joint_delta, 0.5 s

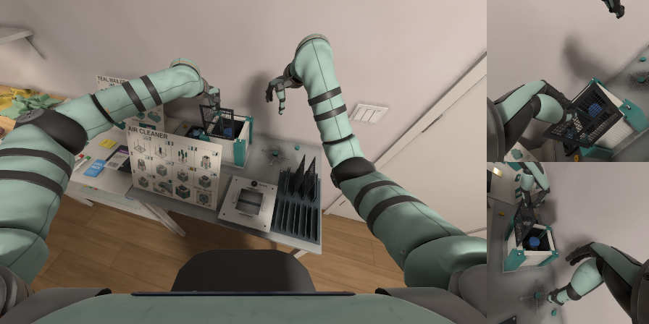R joints 57 15 -9 87 70 -122 49, 575 -106 375, 0 -1 -100, 92 40 0, 64, tips 13 1 104, 18 77 106, 4 78 105. L joints 75 43 -64 83 76 -69 63, 612 100 331, 8 -6 -100, -96 28 -9, 0, tips 13 -36 104, 17 -45 106, 4 -45 104. Torso joints 387. Base. Head 0 52. Camera 78 0 707, 61 0 -79, 0 -100 0

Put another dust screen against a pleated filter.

R500500500500500500500501t500500500i500500500m500500500 L485501509489512536445500t503482492i500512495m500505497 B500500500 E500499
